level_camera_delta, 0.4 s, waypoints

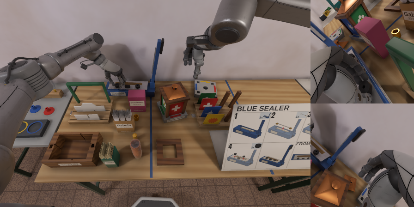R 136 332 444, 0 100 0, -15 0 99, 64, tips 12 11 134, 26 91 135, 7 91 136, -11 43 71. L -222 570 612, 0 100 0, -99 0 16, 27, tips 15 -29 135, 26 -72 135, 7 -73 135, -11 -45 61. Base. Head 2 50. Camera 655, 0 77 64, 100 0 0

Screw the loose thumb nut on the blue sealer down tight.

R501500500500500500501t500499500i500500500m500500500r500500499 L499501501501465501501t500500500i500499500m500500500r500500500 B500500500
